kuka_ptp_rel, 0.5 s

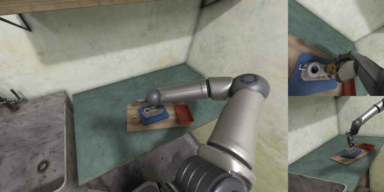R joints 132 67 29 123 -127 -71 109, 450 -297 103, -1 1 -100, 69 -72 -2, 21, tips 14 22 104, 20 56 105, 5 54 105, -8 34 50. Torso joints 774. Base. Head -30 48. Camera 119 -40 645, 58 -33 -74, -50 -87 0

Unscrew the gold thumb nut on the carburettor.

PTP_REL {A1 7.26, A2 16.50, A3 -0.34, A4 -9.23, A5 31.36, A6 18.18, A7 -82.90}
GRIP(5.5)
SET_thumb({thumb_x -1.4, thumb_y -1.3, thumb_z 0.7})
SET_index({index_x -0.3, index_y -0.7, index_z -1.0})
SET_ring({ring_x 0.0, ring_y 1.0, ring_z -1.8})
